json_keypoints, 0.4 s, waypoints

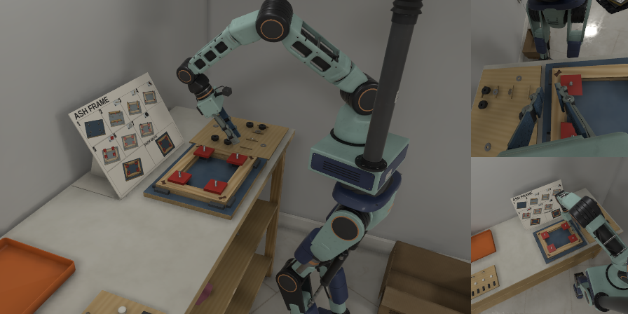R 405 139 99, -43 -34 -83, -51 85 -9, 30. Base. Camera -371 1191 772, 51 -70 -50, -80 -61 4
{"arm": {"points": [457.0, 180.6, 199.1, 417.9, 118.0, 101.2, 392.3, 160.6, 96.9]}, "base": [0.0, 0.0, 0.000]}

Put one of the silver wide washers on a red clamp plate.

{"arm": {"points": [466.1, 54.6, 155.2, 405.8, -25.9, 85.0, 375.0, 13.4, 84.3]}, "base": [-0.1, 0.1, 0.000]}
